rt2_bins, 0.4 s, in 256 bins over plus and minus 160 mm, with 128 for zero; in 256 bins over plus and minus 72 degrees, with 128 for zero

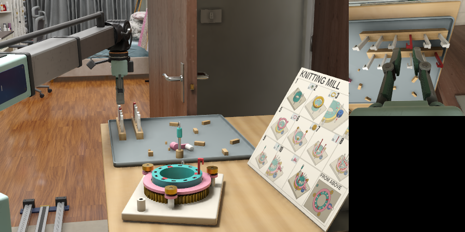R 880 396 116, 0 0 -100, 64 77 0, 21. Base. Camera -260 -863 479, 72 64 -24, 66 -75 -1

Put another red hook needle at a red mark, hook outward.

0 129 129 126 128 128 128 200 128 128 128
